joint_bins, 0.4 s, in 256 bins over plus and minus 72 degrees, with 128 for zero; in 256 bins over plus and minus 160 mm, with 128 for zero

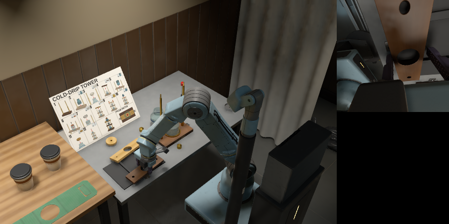R joints -56 26 -19 125 7 37 -80, 366 262 29, 0 1 -100, 100 8 0, 67. Torso joints 315. Base. Camera -513 946 1285, 57 -52 -63, -67 -74 0

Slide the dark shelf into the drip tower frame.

128 128 128 128 128 128 128 95 128 128 128 128
